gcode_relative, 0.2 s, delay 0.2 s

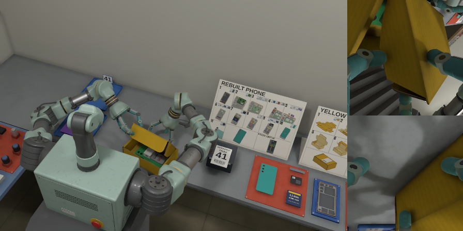R 567 -41 846, -21 31 -93, -95 15 26, 97, tips 0 -56 147, 49 28 146, -49 28 147. L 471 58 944, -26 -76 -60, 82 -50 28, 58, tips 0 38 146, 30 -17 146, -33 -19 147. Base. Camera -528 -425 2151, 68 20 -71, 34 -94 6

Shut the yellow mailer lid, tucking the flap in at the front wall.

T1 G91 G1 X0.0 Y0.0 Z0.0 A0.0 B0.0 C0.0 S97.6
T2 G91 G1 X-5.8 Y3.0 Z-14.3 A1.8 B-7.6 C-0.1 S57.7
T2 M100 (thumb) 0.0 2.5 0.3
T2 M100 (middle) -0.8 -0.9 1.4
